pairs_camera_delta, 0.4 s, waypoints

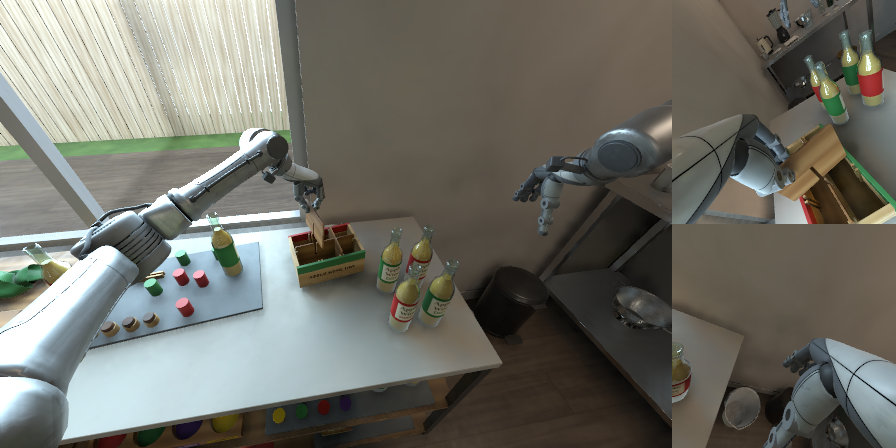R 439 -28 580, 0 76 65, 22 -63 75, 104, tips 9 -10 133, 25 112 135, 7 113 135, -11 113 131. L -77 -48 767, 1 76 65, -95 21 -24, 0, tips 17 -43 134, 24 -60 135, 6 -58 134, -11 -44 72. Base. Camera 1488, 0 -76 -65

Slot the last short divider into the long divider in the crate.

R: position x=+0 y=+0 z=+0 thumb thumb_x=+0 thumb_y=+0 thumb_z=+0 index index_x=+0 index_y=+0 index_z=+0 ring ring_x=+0 ring_y=+0 ring_z=+0 | L: position x=+1 y=+9 z=+7 rotation rx=-0.6 ry=+5.6 rz=+3.2 thumb thumb_x=+4 thumb_y=-23 thumb_z=-10 index index_x=-1 index_y=+11 index_z=-4 middle middle_x=-1 middle_y=+9 middle_z=-5 ring ring_x=+0 ring_y=+0 ring_z=+0 | base forward=+0 left=+0 turn_left=+0.0
